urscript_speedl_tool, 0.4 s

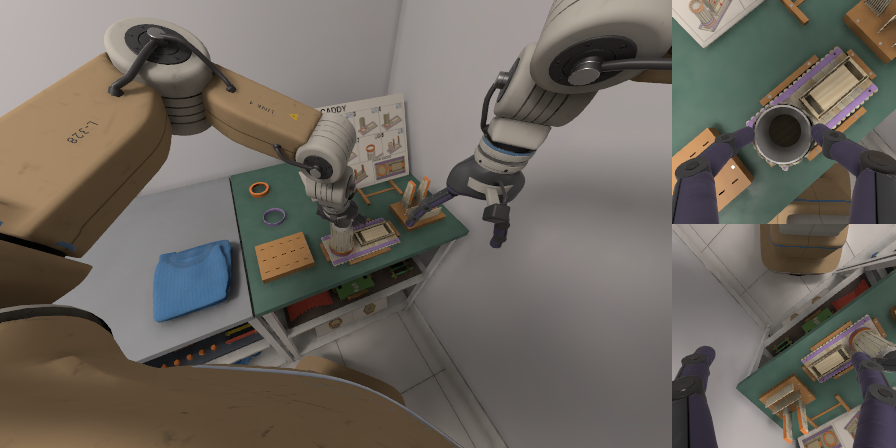R 211 320 251, 0 100 0, -95 0 32, 126, tips 0 -74 146, 0 74 147. L 17 457 393, 12 90 42, 96 0 -27, 52, tips 0 33 146, 0 -35 146. Base. Head 19 50. Camera 587, 0 77 64, 100 0 0

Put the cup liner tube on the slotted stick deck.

speedl(in_tool([0.000, 0.000, 0.000, 0.00, 0.00, 0.00]), a=5) # right
rq_move(0) # right
set_thumb([0.000, 0.000, 0.000]) # right
set_index([0.000, 0.000, 0.000]) # right
speedl(in_tool([0.020, -0.016, -0.034, 0.01, 0.02, -0.02]), a=5) # left
rq_move(75) # left
set_thumb([0.000, 0.050, 0.000]) # left
set_index([0.000, -0.047, 0.001]) # left
set_base([0.000, 0.000, 0.000])
set_head([0.00, 0.00])
